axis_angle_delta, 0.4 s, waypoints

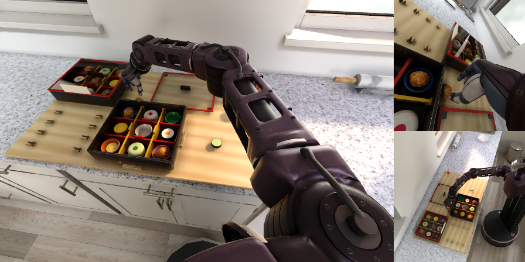R 687 -119 998, 0 0 -100, 88 48 0, 20, tips 13 16 105, 13 62 105, 6 37 62, -8 33 55, -18 33 50. Base. Camera 116 -42 1420, 53 -32 -79, -52 -85 0

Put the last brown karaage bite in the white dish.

position: 0.1 0.0 -4.5; gripper: 2.8; thumb: 0.0 -0.5 0.0; index: 0.0 0.5 0.0; middle: 0.0 0.0 0.0; ring: 0.0 0.0 0.0; little: 0.0 0.0 0.0
base: 0.0 0.0 0.0
